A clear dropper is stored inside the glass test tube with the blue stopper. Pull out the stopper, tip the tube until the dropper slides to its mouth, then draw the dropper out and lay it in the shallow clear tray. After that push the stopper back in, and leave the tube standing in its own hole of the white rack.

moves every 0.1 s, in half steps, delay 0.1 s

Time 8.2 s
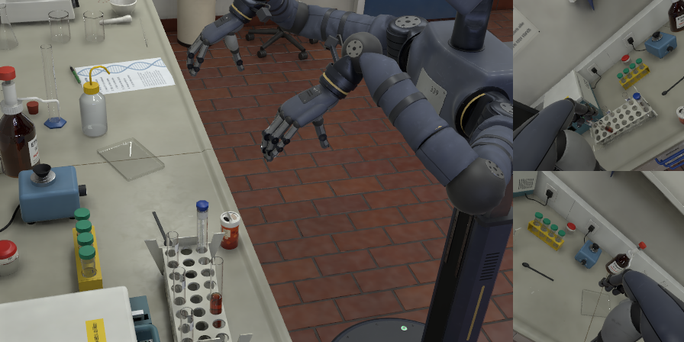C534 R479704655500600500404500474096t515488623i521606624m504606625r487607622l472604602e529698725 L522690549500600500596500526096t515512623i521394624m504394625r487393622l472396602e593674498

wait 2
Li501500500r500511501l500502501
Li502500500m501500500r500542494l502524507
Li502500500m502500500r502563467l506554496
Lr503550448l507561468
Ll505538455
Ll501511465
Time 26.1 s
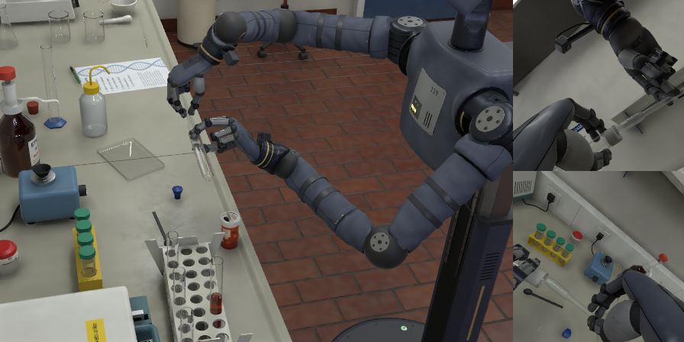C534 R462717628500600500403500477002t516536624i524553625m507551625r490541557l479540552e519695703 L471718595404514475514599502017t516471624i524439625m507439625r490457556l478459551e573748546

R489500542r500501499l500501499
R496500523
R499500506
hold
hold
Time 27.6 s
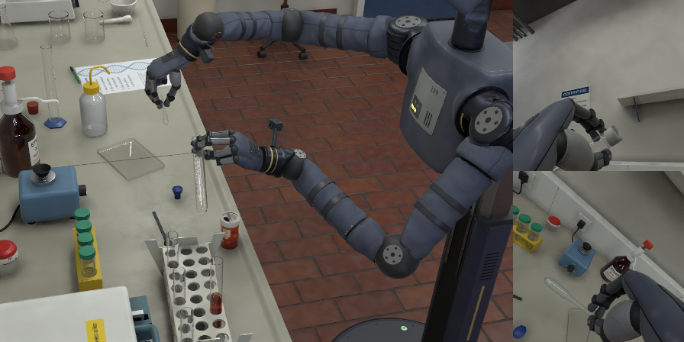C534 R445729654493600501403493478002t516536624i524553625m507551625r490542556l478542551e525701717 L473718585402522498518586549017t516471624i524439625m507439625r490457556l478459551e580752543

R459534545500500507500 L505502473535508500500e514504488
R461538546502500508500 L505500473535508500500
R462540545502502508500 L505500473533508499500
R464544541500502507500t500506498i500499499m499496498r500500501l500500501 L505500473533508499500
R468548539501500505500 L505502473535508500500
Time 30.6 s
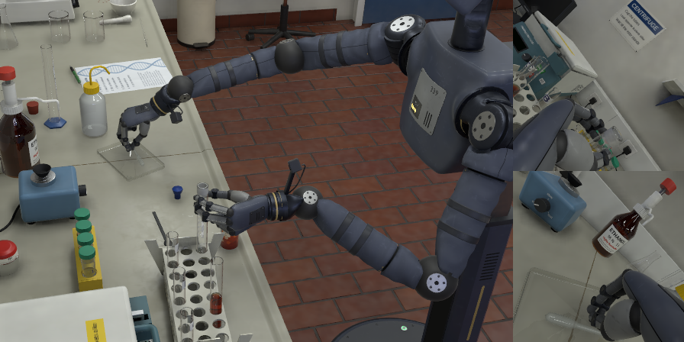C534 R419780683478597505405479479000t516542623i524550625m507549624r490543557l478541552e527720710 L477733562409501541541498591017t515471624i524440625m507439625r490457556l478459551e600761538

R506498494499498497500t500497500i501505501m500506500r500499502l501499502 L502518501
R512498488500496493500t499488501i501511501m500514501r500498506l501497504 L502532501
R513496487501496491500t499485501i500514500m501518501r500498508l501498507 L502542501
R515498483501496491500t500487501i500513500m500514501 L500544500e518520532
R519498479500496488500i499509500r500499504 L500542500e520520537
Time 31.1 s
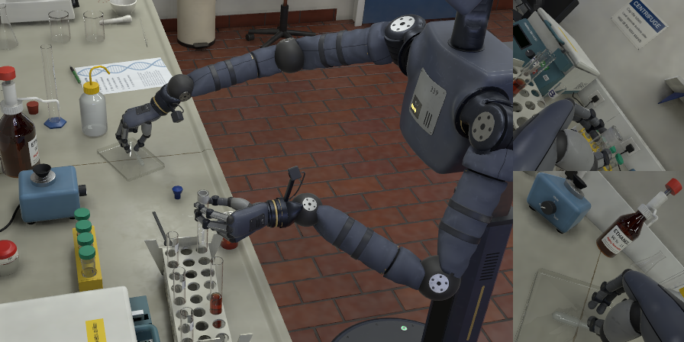C534 R421780681482598504404483477014t515532624i524560626m507562625r490541562l479539556e527719711 L477739562409501541541498591017t516471624i524439625m507439625r490457556l478459551e602763540

R521498480500496488500r500500502l500500502 L502536501
R517498482499496490500r500500501 L502528501
R514498485501496491500 L501520498
R510496487500496493500
R508504491500498496500 L500502500
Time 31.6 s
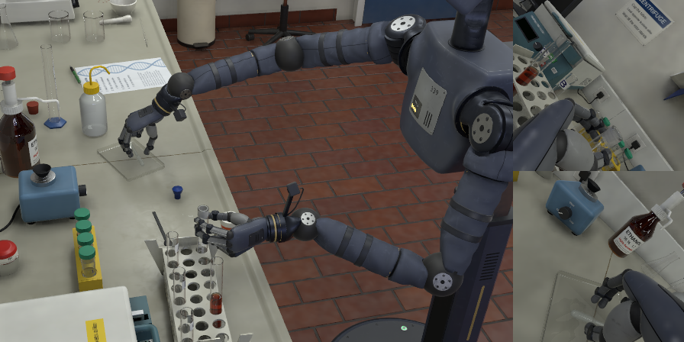C534 R426780676491600504404492473029t515525624i523569626m507569626r490540566l479539559e527718711 L477748562409501541541498591017t516471624i524439625m507439625r490457556l478459551e606767547

R505518496
R503526499
R499524502
R500516500
R500508500
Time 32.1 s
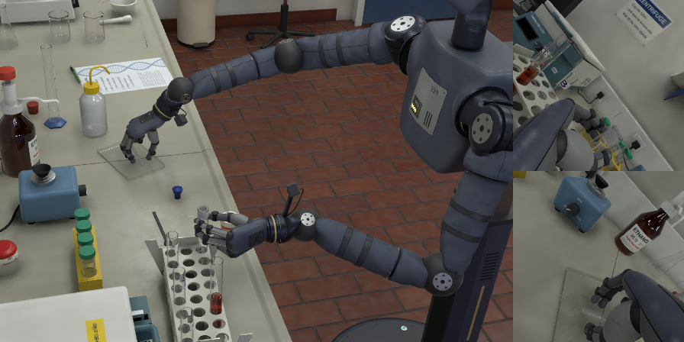C534 R427784675493600504404494472029t515525624i523569626m507569626r490540566l479539560e526720709 L477749562409501541541498591017t516471624i524439625m507439625r490457556l478459551e606767547

hold
hold
R498504499501498494500t500503500i500497500m500497500
R498502499503498490500t500505500i500494500m500494500
R498502499501500494500
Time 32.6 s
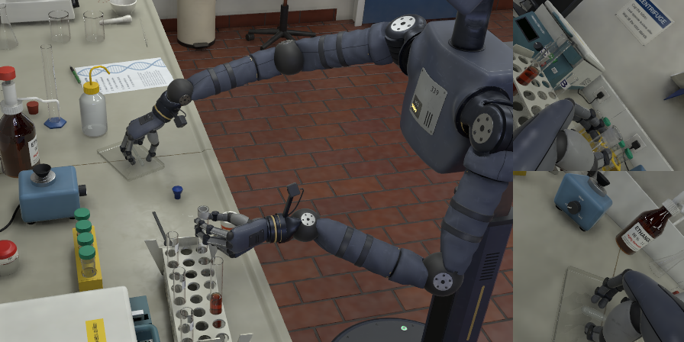C534 R427785675495600504404496472028t515525624i523568626m507568626r490540566l479539560e526720707 L477749562409501541541498591017t516471624i524439625m507439625r490457556l478459551e606767547

Rt500505500i500494500m500494500
Rt500504500i500494500m500494500 Lt500484496i498509498
Rt500504500i500494500m500494500
Rt500504500i500494500m500494500
Rt499500500i500493500
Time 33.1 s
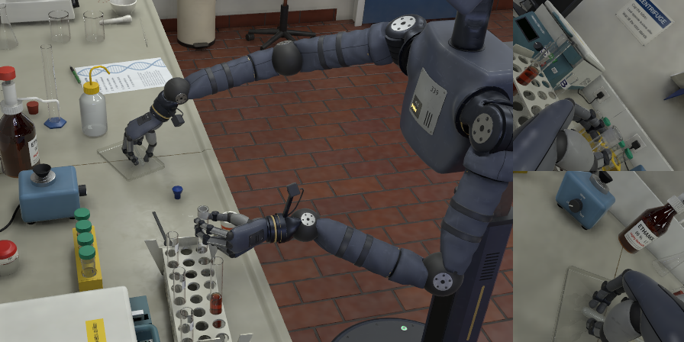C534 R427785675498600504404499472012t515532624i524559626m507559626r490540566l479539560e525719706 L477749562409501541541498591017t516471624i524440626m507439625r490457556l478459551e606767547

Rt500501500i500496500m500498499
Rt500506498i499497498m499497498
Rt501512497i499497498m499496498r500500497l500500498
Rt501515495i499496497m499494497
R500500500t501513496i499495498r500500497l501500497
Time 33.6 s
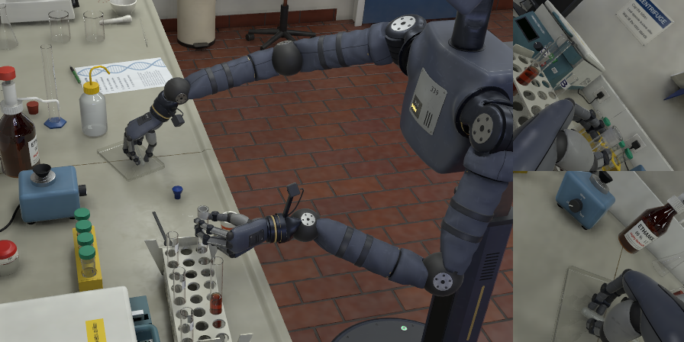C534 R427785675498600505404499472009t515532625i524556626m506556626r490540565l479539559e525719706 L477749562409501541541498591017t516471624i524440626m507439625r490457556l478459551e606767547

R500494500t501513496i499494498m500493497r500500497l501501497
R499488497
R494486490r500500497l500500498
R492486482499500502500r500500497l500500498
R490490473497500501500
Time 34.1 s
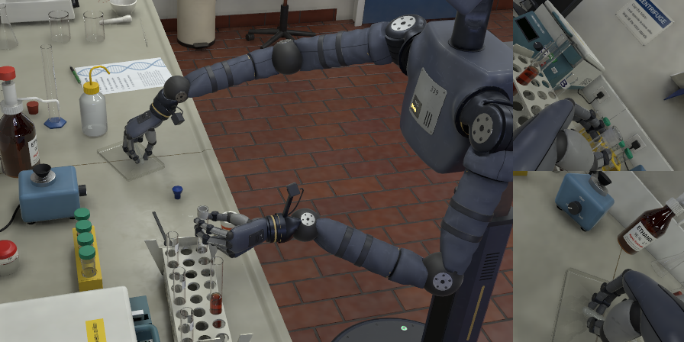C534 R427783674498600505404499472008t515533624i524556626m507557626r490540561l479540555e525718706 L477749562409501541541498591017t516471624i524440626m507439625r490457556l478459551e606767547

R487496467497500501500r500501497l500501498
R488504470e488492470
R489510475499500502500e489490472
R495514485i498493498r499501499l500501499e491490480
R497514493e494488487
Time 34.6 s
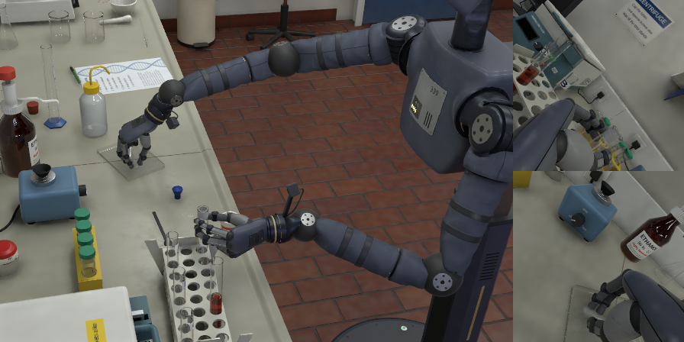C534 R424783666497600503404498472008t515533624i524556626m507557626r491541557l479541552e522717699 L477749562409501541541498591017t516471624i524440626m507439625r490457556l478459551e606767547

Re497492493
hold
hold
hold
Rt501506499i499497499m500497499
Rt500501500i500499500m500499500
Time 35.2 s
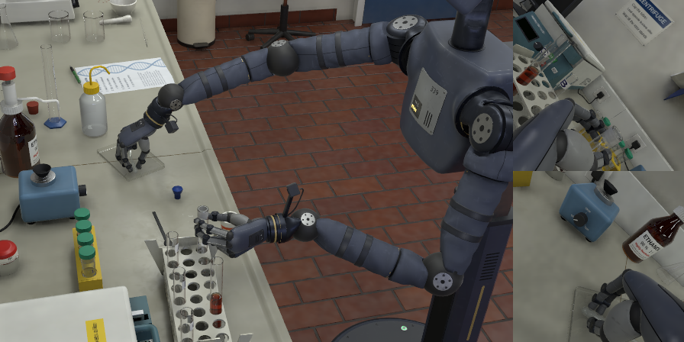C534 R424784666496600503404497472008t515533624i523556626m507556626r490542556l478541551e521715697 L477749562409501541541498591017t516471624i524440626m507439625r490457556l478459551e606767547

R500498500t500499500i500502500m500502500
Rt500498500i500503500m500503500
Rt500497500i500504500m500504500
R501496498t500493500i500510500m500509500r500499502l500499502
R501486498t500485499i500517499m500516499l500499504
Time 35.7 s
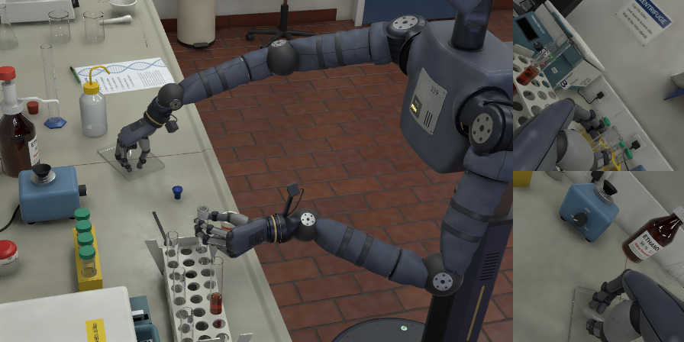C534 R424784666496600503404497472014t515530625i523559626m507560626r490542556l478541551e521715697 L477749562409501541541498591017t516471624i524440626m507439625r490457556l478459551e606767547

R501470498t500482499i500515499m500517499r500499506l500499503
R506450494498502499500t500488500i500514500m500514500r500499504l501498503
R513434489i500508500m500508500l501498503
R528428477499502497500r500500502l501499503
R539432465499504497500r500500502
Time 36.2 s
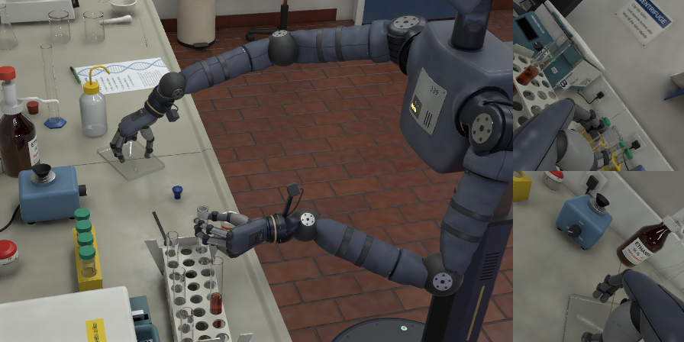C534 R425774664497600502404497473053t515512624i524580626m507581626r490540562l479539556e521710703 L477749562409501541541498591017t516471624i524440626m507439625r490457556l478459551e606767547

R554456453499504497500r500500502l500500502
R567484442498504496500r500500502
R572498438r500500502
R572502438499502497500
R568508440498504496500
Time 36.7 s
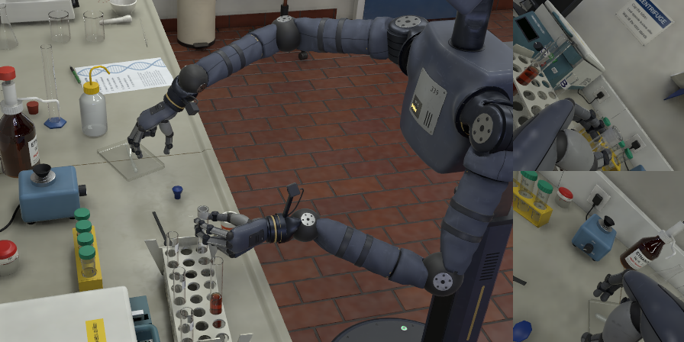C534 R441764651498600501403499476055t515512625i524581625m507582625r490540565l478538559e523704712 L477749562409501541541498591017t516471624i524440626m507439625r490457556l478459551e606767547

R562514446
R548518459499502497500
R531518472
R514510485
hold
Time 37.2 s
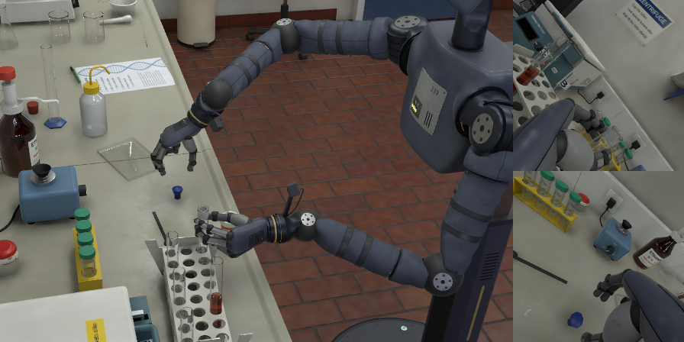C534 R456767638500600500402500479055t515512625i524581625m507582625r490540566l478538559e523706711 L477749562409501541541498591017t516471624i524440626m507439625r490457556l478459551e606767547

R500500500
hold
R499504502t500504500i500496500m500496500
R499514502t500505500i500495500m500495500
R500526500t500505500i500495500m500495500
R500534500t500504500i500495500m500495500
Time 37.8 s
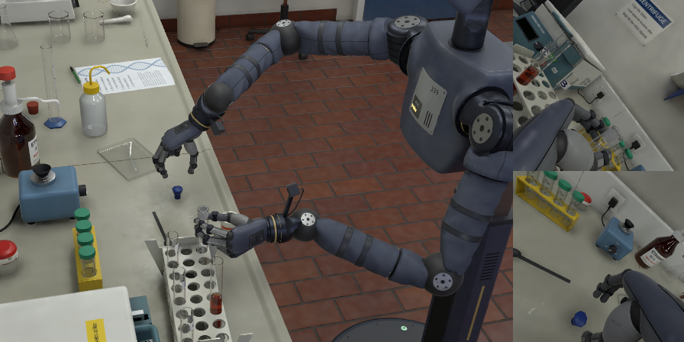C534 R456769638500600500402500479049t515515625i523578625m507579625r490540566l478538559e523707711 L477749562409501541541498591017t516471624i524440626m507439625r490457556l478459551e606767547

R497536501t500504500i500495500m500495500
R498536499t500504500i500495500m500495500
R501532498t500505500i500495500m500495500
R500526500t500505500i500495500m500495500
R500524500t500505500i500495500m500495500
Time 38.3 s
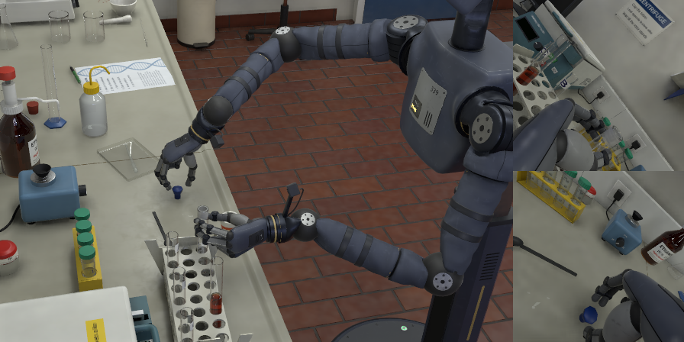C534 R456778638500600500402500479035t515521625i523570625m507571625r490540566l478538559e524711709 L477749562409501541541498591017t516471624i524440626m507439625r490457556l478459551e606767547

R500514500t500505500i500495500m500495500
Rt500505500i500495500m500495500
Rt500505500i500495500m500494500
R500500500t500501500m500499500
Rt501511497i499496498m499496498r500500499l501501499
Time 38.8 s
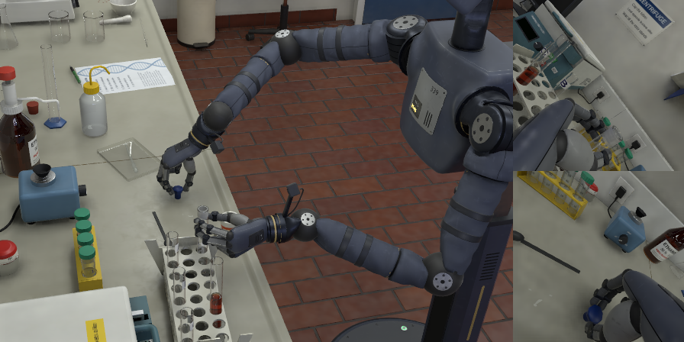C534 R456781638500600500402500479023t515527625i524564626m507564626r490540566l478538559e524713708 L477749562409501541541498591017t516471624i524440626m507439625r490457556l478459551e606767547

Rt502521493i499492497m499492496r500500497l501501498
Rt502524492i499490496m499490495l501500497
Rt502521493r500500497l501500497
R500496500t501521493i498488496m500489495r500500497
R502482492i498489497m500489496r500500497l500500498
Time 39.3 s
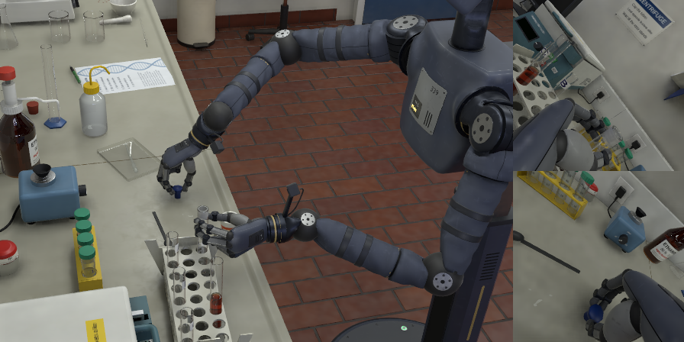C534 R456782638500600500402500479019t516530624i524563625m506563625r490540563l479539556e524713708 L477749562409501541541498591017t516471624i524440626m507439625r490457556l478459551e606767547

R503462483r500500497l500500498
R507440476
R509426473501496503500i498489496r500501497l500501498
R507412472501492505500t502522492
R507406476501490505500
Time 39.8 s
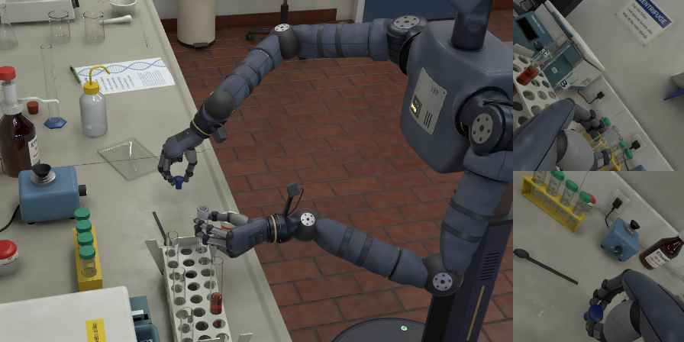C534 R457771634500600500402500478019t515529624i524562625m506563625r490540559l479539554e522708708 L477749562409501541541498591017t516471624i524440626m507439625r490457556l478459551e606767547

R508402479501488505500t502523492i498489496m499488495r500501499l500501499
R507402476500488507500
R508406470502488508500 Lt501484495i498509497m499506498
R514410462503486507500r499501499l500501499
R517418447502486508500
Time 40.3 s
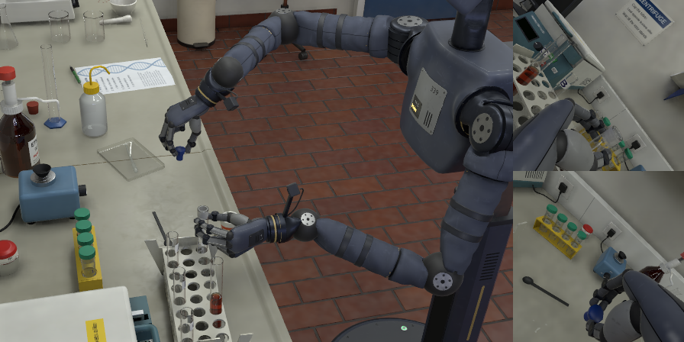C534 R459742626492600501406493467018t515530624i524562625m506563625r490541557l478541552e521697708 L477749562409501541541498591017t516471624i524440626m507439625r490457556l478459551e606767547

R519430432502486508500
R524450421502486508500
R524466412500486507500
R527482407500486507500
R528490405502488508500
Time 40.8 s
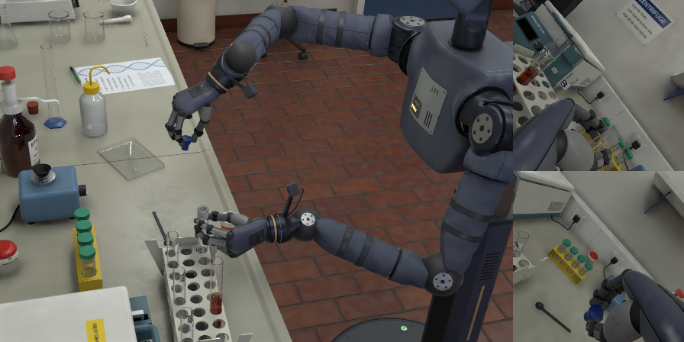C534 R465725607485599501412487454018t515530624i524562625m506563625r490542556l478542551e517689695 L477749562409501541541498591017t516471624i523440626m506438625r490457556l478459551e606767547

R528496402502488508500
R528498402500488507500
R529500404500488507500
R528500405500488507500
R525508415500490507500
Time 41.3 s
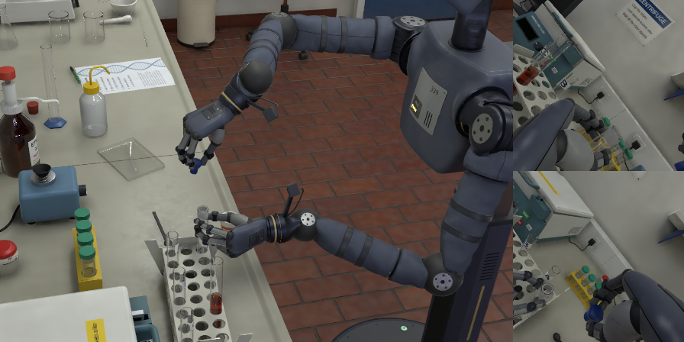C534 R473724580478597500419482444018t515530624i524562625m506563625r490542556l478542551e516687674 L477749562409501541541498591017t516471624i523440626m506438625r490457556l478459551e606767547

R522518427500492504500t503524492i497488496r500501499
R515528451i497487496m500487495
R505530475499498502500
R501520491t502525491
hold
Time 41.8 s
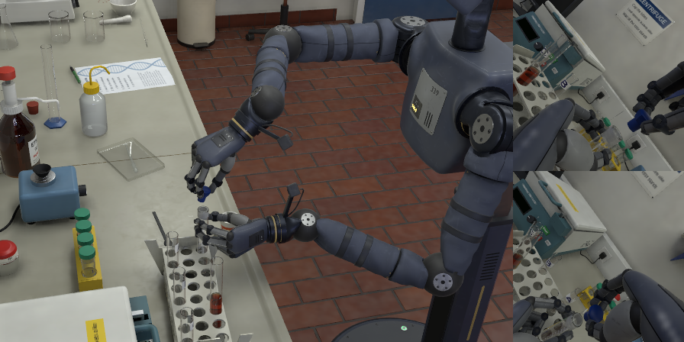C534 R478729563474597499424479439018t515529624i523562625m506563625r490543556l478542551e518689659 L477749562409501541541498591017t516471624i523440626m506438625r490457556l478459551e606767547

Lt500484495m500506497
hold
R500502500
R499510502
R501518503
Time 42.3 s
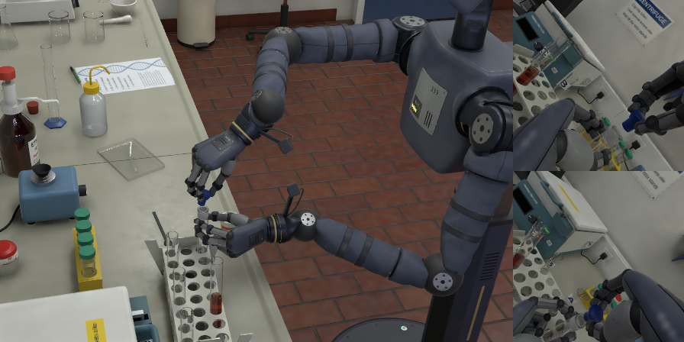C534 R478730563474597499424479439018t515529624i523562625m506563625r490543556l478542551e518690659 L477749562409501541541498591017t515471624i523440626m507438625r490457556l478459551e606767547

R500518500
R500512500
R503506499
R504504500
R507504500
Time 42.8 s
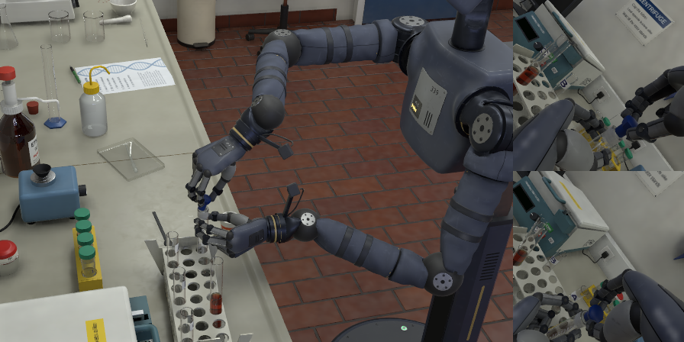C534 R478733563474597499424478439018t515529624i523562625m506563625r490543556l478542551e518692660 L477748562409501541541498591017t515471624i523440626m507438625r490457556l478459551e606767547

R504502500502500497500
R497502501502500485500
R491500499502500473500
R487500499502500466500
R485502498501500468500
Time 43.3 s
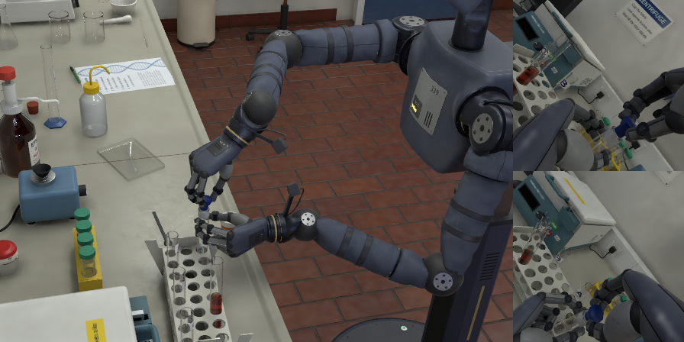C534 R478734563488599500422490439018t515529624i523562625m506563625r490543556l478542551e518691658 L477748562409501541541498591017t515471624i523440626m507439624r490457556l478459551e606767547

R489506498500500481500
R493506500
hold
hold
R499506502t501519495i499490497m500490496
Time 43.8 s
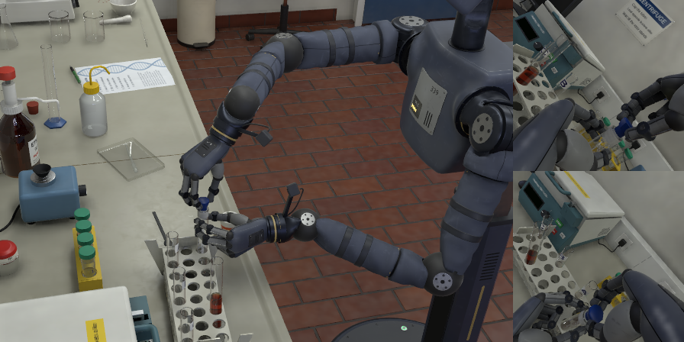C534 R477735563500600500421500439018t515529624i523562625m506563625r490543556l478542551e519692656 L477748562409501541541498591017t515471624i523440626m507438625r490457556l478459551e606767547

R500512500t500506499i500497499m500497499
R498510499t500499500i500501500m500501500
R498506499t500499500i499503500m500502500
R500502500t500498500i499504500m500503500
Rt500497500i500504500m500504500
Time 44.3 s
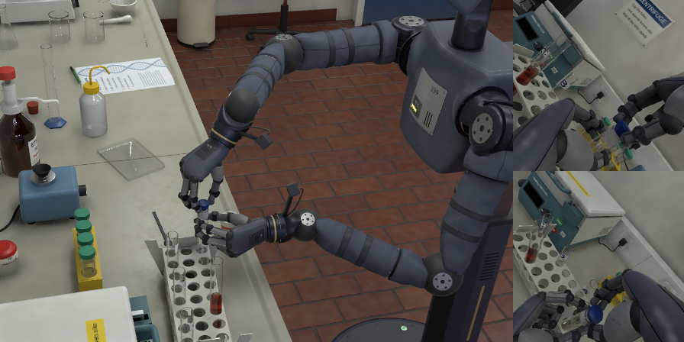C534 R477737563499600500421500439023t515527625i523564626m507564626r490543556l478542551e519693656 L477749562409501541541498591017t515471624i523440626m507438625r490457556l478459551e606767547

R499498502t500494500i500507500m500507500r500498504l501498504
Rt500496500i501505500r500499503l500499503
Rr500498507l501498506
Rr500499504l500499503
R501498498t500506500i500495500m500495500r500499506l501499505
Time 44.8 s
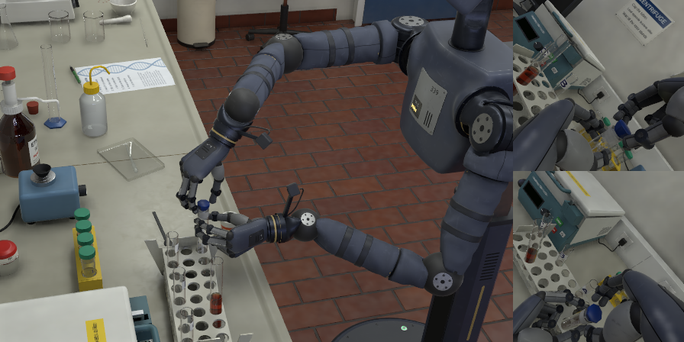C534 R477737563499600500421500439035t515522625i524571625m507572626r490541561l478540556e519693656 L477748562409501541541498591016t515471624i523440626m507438625r490457556l478459551e606767547

R501484498t500507500m500494500r500500504
R503470499i500495500m500494500
R503474499t500505500i500494500m500494500
R500486500t500505500i500495500m500494500
R500496500501500498500t500505500i500494500m500494500
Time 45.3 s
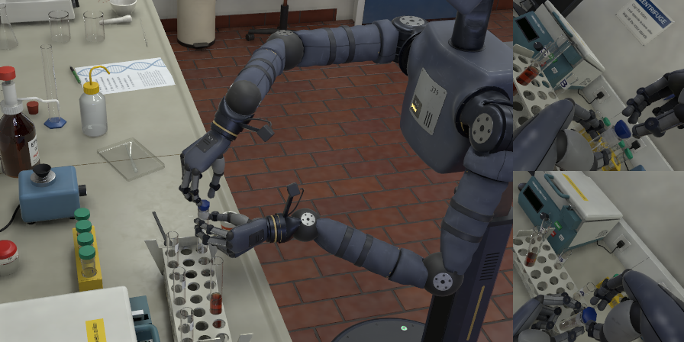C534 R477732563499600500421499439019t515530625i524564626m507564626r490540566l479539559e519690656 L477748562409501541541498591016t515471624i523440626m507438625r490457556l478459551e606767547

R500502500t500505500i500494500m500494500
R500506500t500505500i500494500m500494500
R500506500t500505500i500494500m500494500
R500506500t500505500i500494500m500494500
R500508500t500505500i500495500
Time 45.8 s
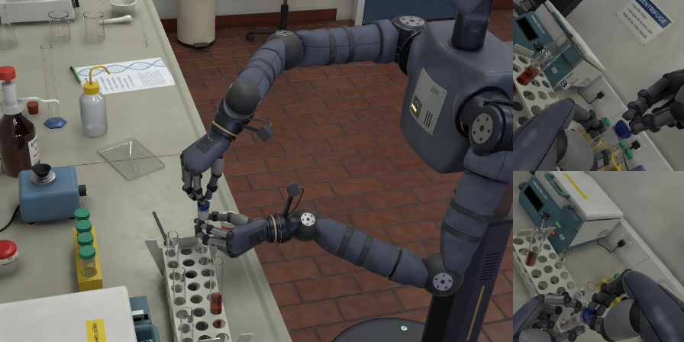C534 R477732563500600500421500439002t515537625i524555626m507554626r490540566l479539560e519690655 L477748562409501541541498591016t515471624i523440626m507438625r490457556l478459551e606767547

R498512499t500502499i500498499m500498499
R498514499t501509497i499494498m499495498r500500499l500500499
R499522502t502518493i498491496m499492496r500500497l500500498
R499528502t503526489i496488495m499489494l501500497 Lm500505499
Rt503525489i496489495m499489494r500500497
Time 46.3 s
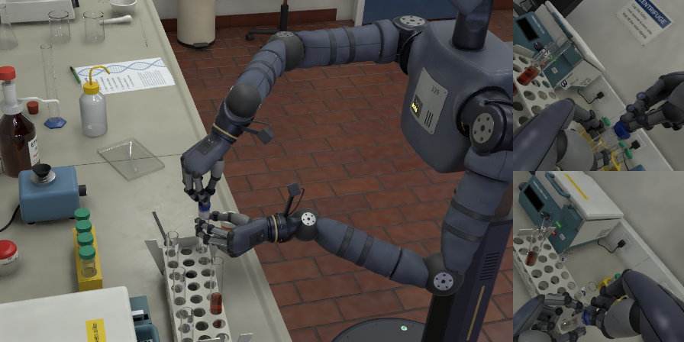C534 R477734563499600499421499439000t515542624i524549625m506549624r490540564l479539558e519691655 L477748562409501541541498591017t515471624i523440626m507438625r490457556l478459551e606767547

Ri497489495m498490494r500500497l501501497
R496516502i498488495
R496506502r500500497l500500498
R497496501i496489495m502493496r500501497l500500498
R500488500m502494497l500500498
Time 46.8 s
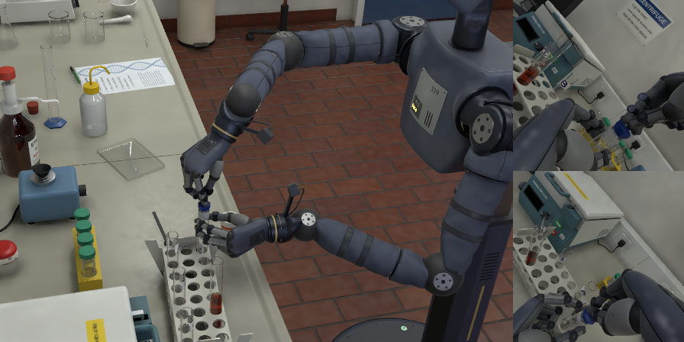C534 R477733563500600500421500439000t515548622i524550625m503545622r490540560l479540554e519691656 L477749562409501541541498591016t515471624i523440626m507438625r490457556l478459551e606767547

R500486500t503518491m502495497r500501497l500501498
Ri497487494l500501498
Rt502515493i498488495m500495497r500501498
Rt500512494i498489495m499497498r500502499l500501500
Rt499507497i497492497m499500500r500501498l500501499
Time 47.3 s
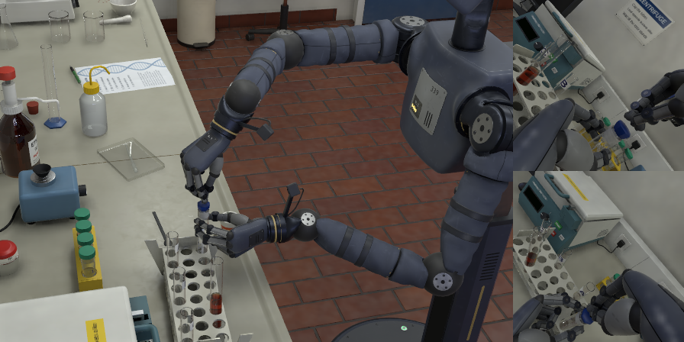C534 R477732563500600500421500439000t517548623i525552626m506545623r490542556l478541551e519690655 L477748562409501541541498591016t515470624i523440626m507438625r490457556l478459551e606767547

Rt499501499i498496499m499502501r499501498l500501498
Rt499497500i499498500m500504502r499501499l500501499
R500498500t498497500i500498499m500504502r500500501l500500501 Lt500490498i499506498m499504499
R500492500t498489501i501506500m500512503l500500503 Lt500498500i500501500m500501500
R500484500t498479502i501517501m500523504r500498505l501498506 Lt500501500i500499500m500499500
